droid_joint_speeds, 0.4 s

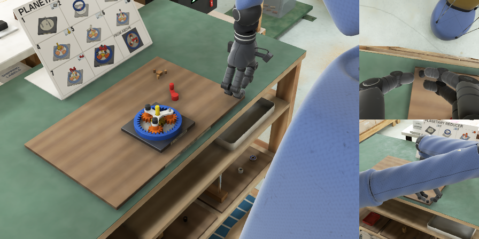R joints 120 56 -123 135 -73 6 63, 543 -310 36, 0 0 -100, -21 98 0, 20, tips 0 -22 159, 15 20 160, -15 20 160. Torso joints 615. Camera -186 630 927, 55 -52 -65, -69 -72 -2

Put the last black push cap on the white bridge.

[-0.04, -0.02, 0.00, -0.01, 0.02, -0.04, 0.01, 0.88, 0.000, 0.005, 0.000, 0.000, -0.005, 0.000, 0.000, -0.005, 0.000, 0.000]
